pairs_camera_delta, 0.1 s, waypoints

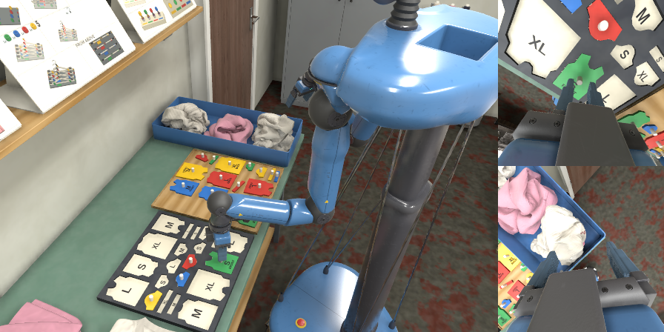R 217 -291 1807, -28 50 82, 80 -35 49, 94. L -91 286 1333, -2 79 62, -22 -61 77, 28. Base. Camera 1105, 2 -79 -62

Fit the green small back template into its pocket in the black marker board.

R: position x=+0 y=+0 z=+0 rotation rx=-0.3 ry=+0.2 rz=-0.3 | L: position x=+20 y=-44 z=+41 rotation rx=+0.2 ry=-8.6 rz=-6.7
